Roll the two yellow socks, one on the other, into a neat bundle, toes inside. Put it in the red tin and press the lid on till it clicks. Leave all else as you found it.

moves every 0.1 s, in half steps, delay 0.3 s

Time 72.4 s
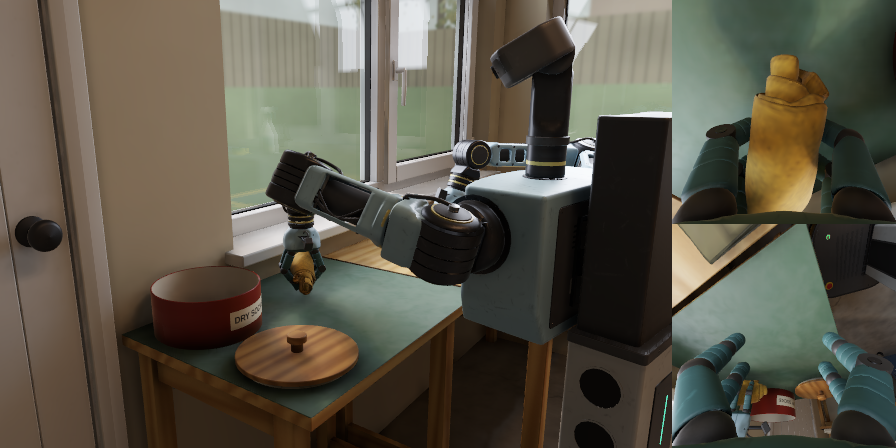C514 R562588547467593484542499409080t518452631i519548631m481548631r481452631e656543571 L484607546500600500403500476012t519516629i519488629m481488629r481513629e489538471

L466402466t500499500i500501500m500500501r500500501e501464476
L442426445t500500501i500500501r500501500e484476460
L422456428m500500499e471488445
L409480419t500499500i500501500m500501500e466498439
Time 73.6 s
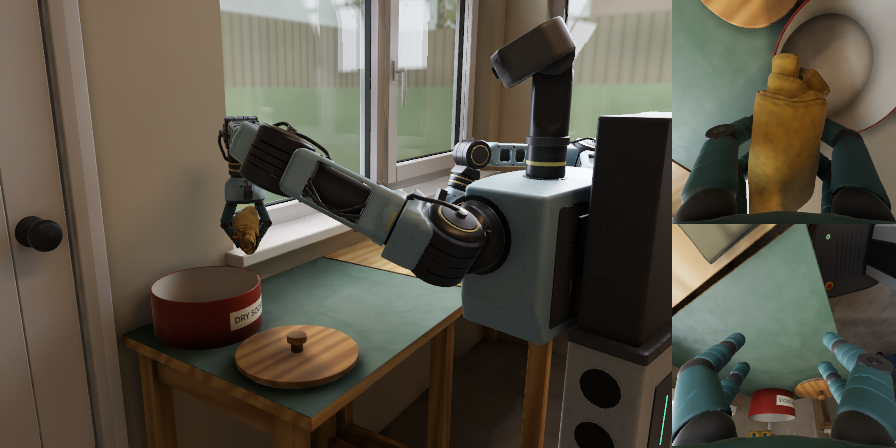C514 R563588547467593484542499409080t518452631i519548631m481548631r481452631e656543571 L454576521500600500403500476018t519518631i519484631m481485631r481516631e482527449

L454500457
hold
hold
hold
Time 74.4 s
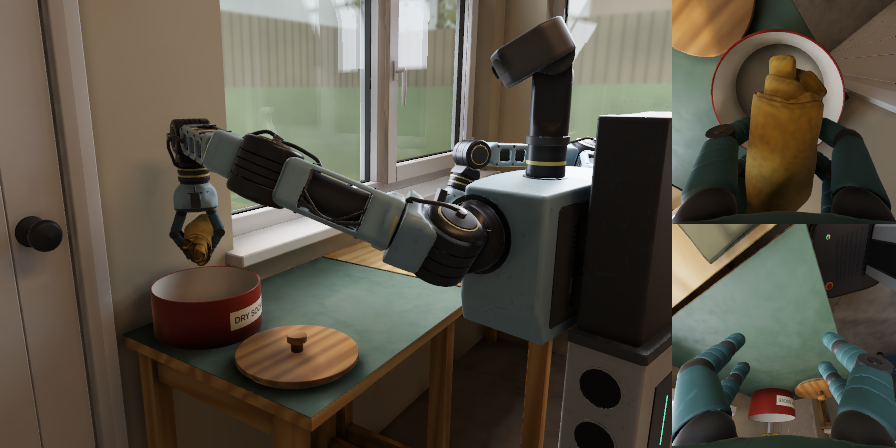C514 R562588547467593484542499409080t518452631i519548631m481548631r481452631e656543571 L436576505500600500403500476018t519518631i519484631m481485631r481516631e479530442

hold
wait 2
L496534499
L490570498
L487600495
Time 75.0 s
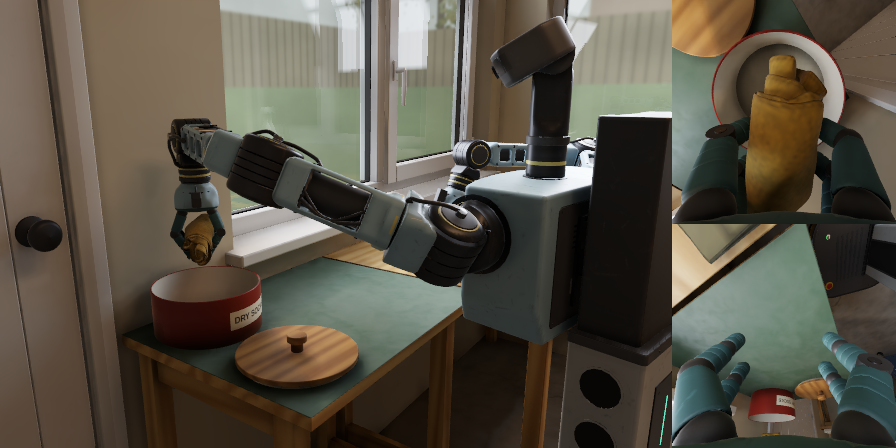C514 R562588547467593484542499409080t518452631i519548631m481548631r481452631e655543571 L436576505500600500403500476018t519518631i519484631m481485631r481516631e479529442

L487604495
L493600496502498500500e490534500
L500590498
L514572501
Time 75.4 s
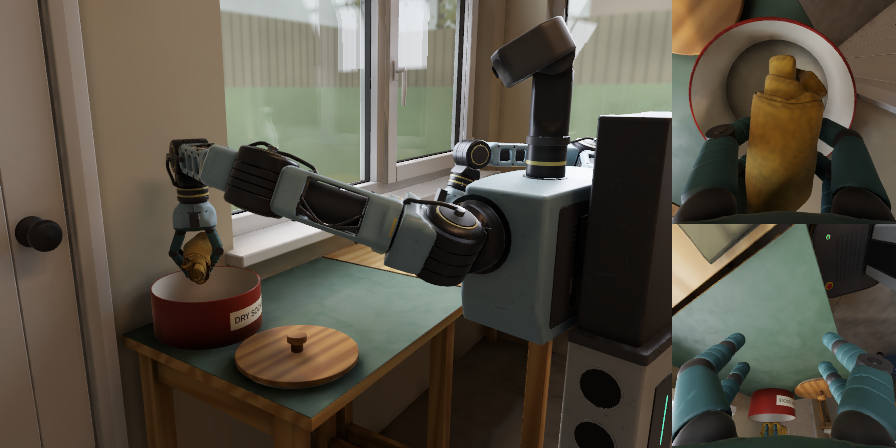C514 R562588547467593484542499409080t518452631i519548631m481548631r481452631e656543571 L434588505500600500403500476018t519518631i519484631m481485631r481516631e477533441

L526554504
L532542505
L534538505
L533536507
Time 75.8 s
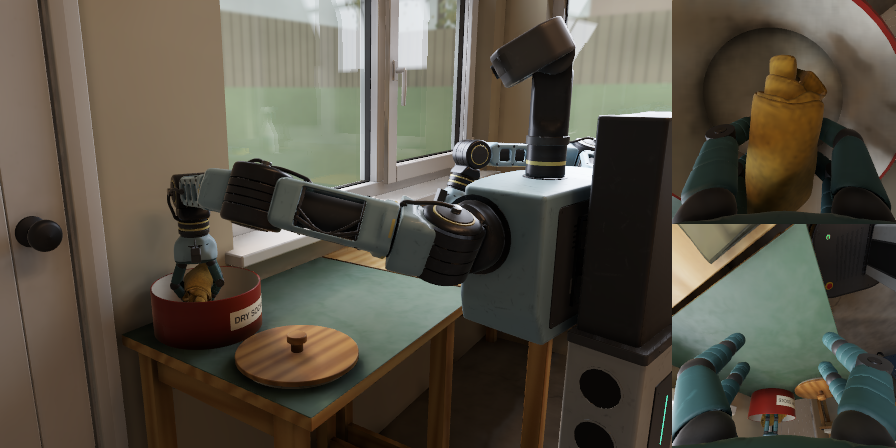C514 R562588547467593484542499409080t518452631i519548631m481548631r481452631e656543571 L434603505500600500403500475018t519518631i519484631m481485631r481516631e476539441

L533534507i500501500m500500499
L523524505t500501500i500499500m500497500r500502500
L514512501t500505500i500494500m500493500r500506500
Lt500507500i500492499m500491500r500509500
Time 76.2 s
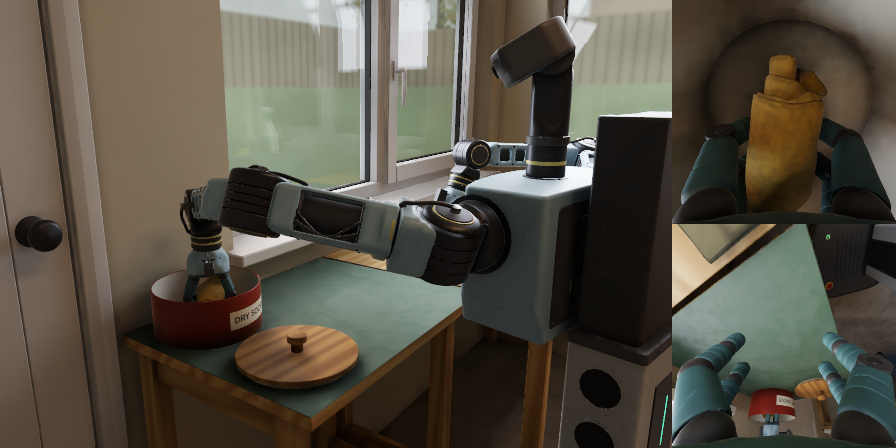C514 R562588547467593484542499409080t518452631i519548631m481548631r481452631e656543571 L439610506500600500403500475018t519518631i519484631m481485631r481516631e475541439

Lt500506500i500492499m500492500r500508500
Lm500495500
Li500498500r500502500
hold
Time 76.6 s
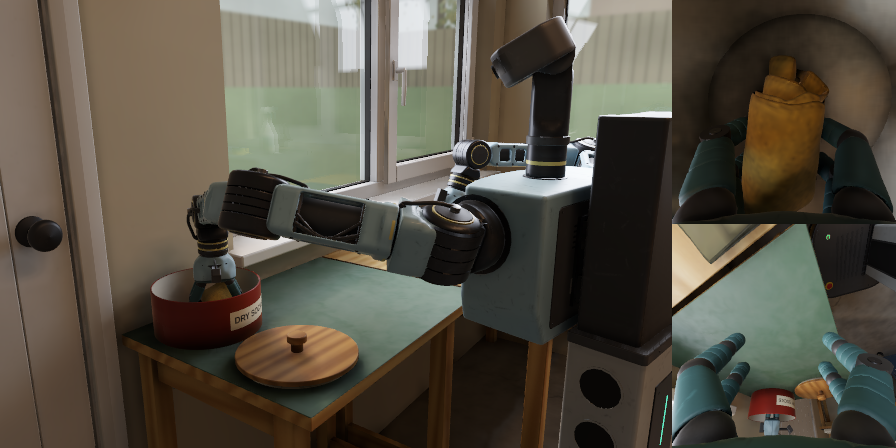C514 R562588547467593484542499409080t518452631i519548631m481548631r481452631e655543571 L442613507500600500403500475030t519524631i519478631m481478631r481522631e475542439

Lt500502500i500498500m500497500r500502500
hold
Lr500502500
hold
Lt500503500i500497500m500497500r500503500
Lr500503500
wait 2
Lt500503500i500497500m500497500r500503500
Lr500503500
hold
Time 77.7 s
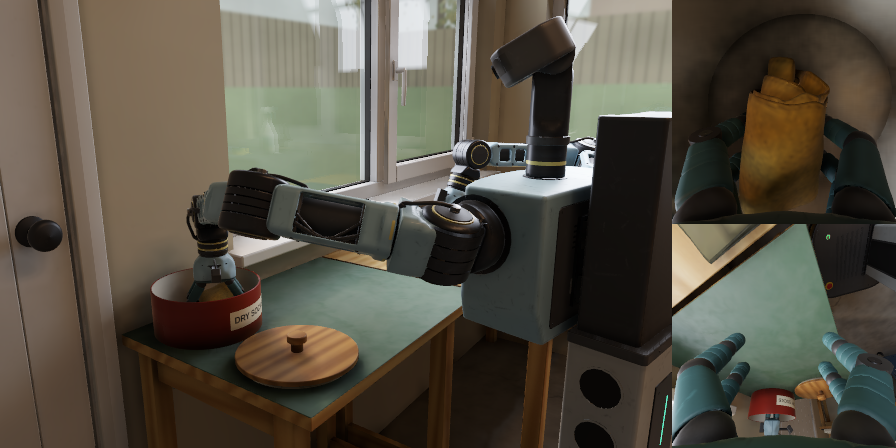C514 R562588547467593484542499409080t518452631i519548631m481548631r481452631e656543571 L442613507500600500403500475047t519532631i519469631m481469631r481531631e475542439

hold
Lt500503500i500497500m500497500r500503500
Li500497500r500503500
Lt500502500
hold
Lt500503500i500497500m500497500r500503500
Li500497500m500497500r500503500
Lt500502500
hold
Lt500503500i500497500m500497500r500503500
Li500497500m500497500r500503500
Lt500502500
hold
Lt500503500i500496500m500497500r500503500
Li500497500m500497500r500503500
Lt500502500
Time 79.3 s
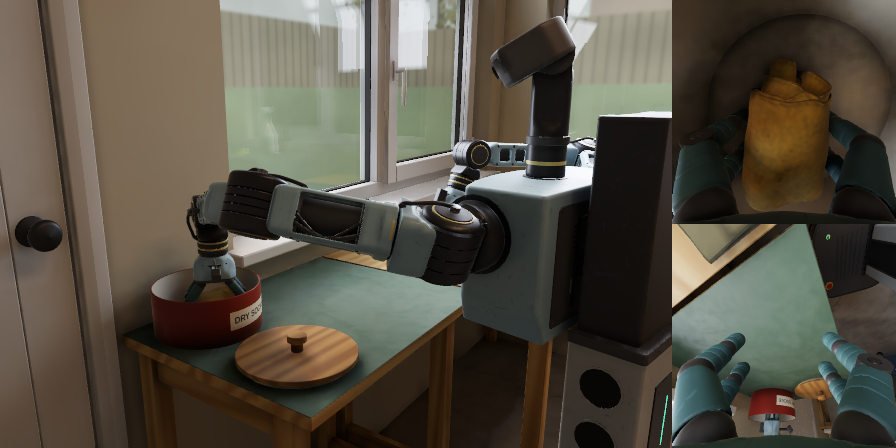C514 R562588547467593484542499409080t518452631i519548631m481548631r481452631e656543571 L442613507500600500403500475067t519542631i519459631m481459631r481541631e475542439

hold
L502492498t500501500i500498500m500498500r500502500
L502460498e503482503
L500424498e506470501
L500396498t500501500e508464500
L504388499e511462498
L515390489e511460488
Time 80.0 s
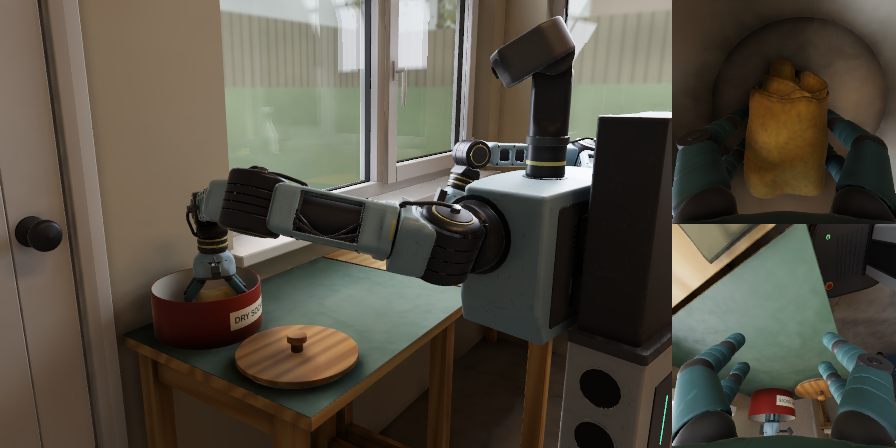C514 R562588547467593484542499409080t518452631i519548631m481548631r481452631e656543571 L442610507500600500403500475071t519544631i519456631m481457631r481544631e475541439

L528398475i500501500m500501500r500499500e510462472
L551424456t500494500i500510500m500510500r500490500e506472442
L569454437t500496500i500505500m500505500r500495500e505486419
L582480426t500496500e506498407
